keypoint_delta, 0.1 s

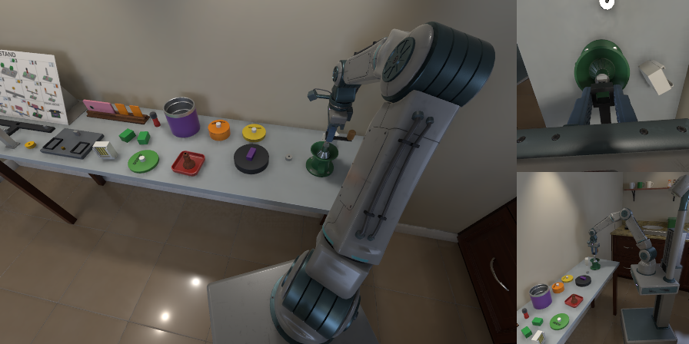R 250 543 608, 1 100 1, 17 -1 98, 28. Base. Head -15 51. Camera 1514, 0 78 63, 100 0 0

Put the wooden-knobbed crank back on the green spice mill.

R499502499505500527495500473 B500500500 E500499
